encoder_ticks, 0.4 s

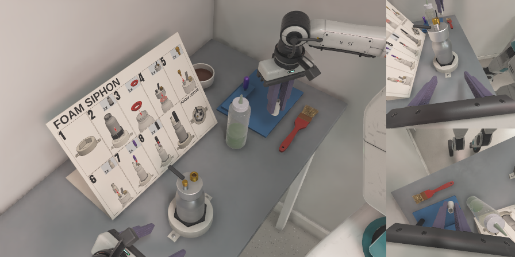R joints 101 47 -97 88 -83 92 -123, 516 -273 118, 1 0 -100, 29 96 0, 21. L joints 17 63 -19 119 -81 68 -45, 403 178 64, 16 -71 -69, -98 -22 0, 86. Torso joints 378. Base. Camera 77 333 909, 51 -37 -78, -60 -80 -1
3200,2579,947,3047,1105,3089,654,21,2240,2767,1831,3404,1126,2817,1534,86,378,0,0,2048

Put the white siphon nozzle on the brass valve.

3223,2492,992,3124,1147,3124,661,11,2239,2768,1831,3404,1126,2817,1534,86,378,0,0,2048
